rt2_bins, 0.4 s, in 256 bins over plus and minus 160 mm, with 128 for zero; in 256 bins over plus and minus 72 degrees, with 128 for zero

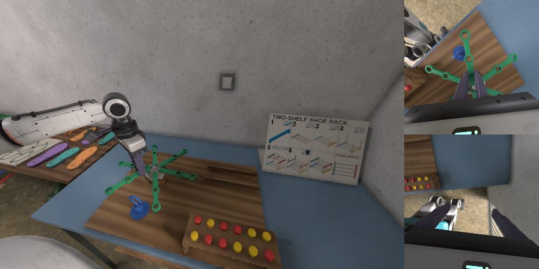R 310 -320 320, 0 0 -100, 0 -100 0, 128. L 362 405 157, 0 0 -100, 28 96 0, 17. Base. Camera 150 40 552, 75 37 -55, 44 -90 0

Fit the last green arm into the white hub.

0 128 128 128 128 128 128 0 128 127 125 128 128 128 255 128 128 128
